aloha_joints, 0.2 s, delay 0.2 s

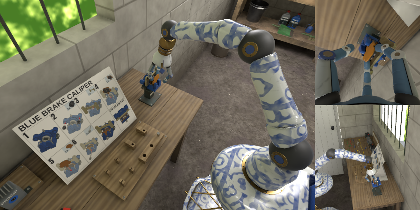R joints 30 43 20 68 -10 62 -10, 639 -172 179, 16 3 -99, 99 -3 16, 52, tips 0 -44 147, 30 12 149, -23 12 148. Torso joints 519. Base. Camera 299 450 786, 30 -58 -76, -85 -52 5
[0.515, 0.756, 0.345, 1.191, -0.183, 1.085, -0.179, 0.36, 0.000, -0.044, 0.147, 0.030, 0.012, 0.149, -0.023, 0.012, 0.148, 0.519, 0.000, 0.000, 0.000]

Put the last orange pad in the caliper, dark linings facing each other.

[0.514, 0.772, 0.339, 1.217, -0.186, 1.043, -0.177, 0.26, 0.000, -0.044, 0.147, 0.015, 0.010, 0.145, -0.008, 0.009, 0.142, 0.519, 0.000, 0.000, 0.000]
